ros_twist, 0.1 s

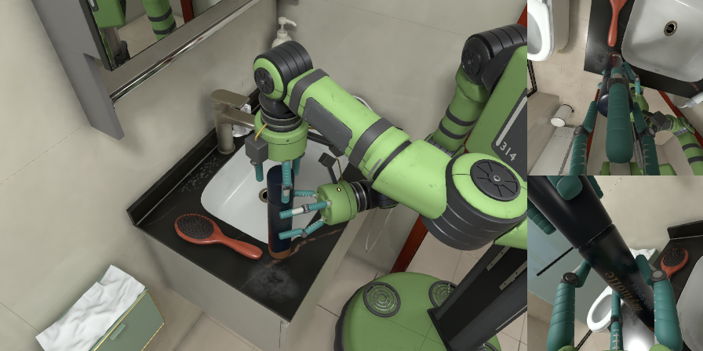R 512 -99 175, 100 7 0, 7 -100 0, 69. L 512 -110 273, 0 0 -100, -1 -100 0, 64. Camera 629 317 791, -13 -65 -75, -98 22 -1

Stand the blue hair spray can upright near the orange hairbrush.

right_twist: {linear: {x: 0.000, y: 0.000, z: 0.000}, angular: {x: 0.00, y: 0.00, z: 0.00}}
right_gripper: {position: 0.060}
left_twist: {linear: {x: 0.000, y: 0.000, z: 0.000}, angular: {x: 0.00, y: 0.00, z: 0.00}}
left_gripper: {position: 0.073}
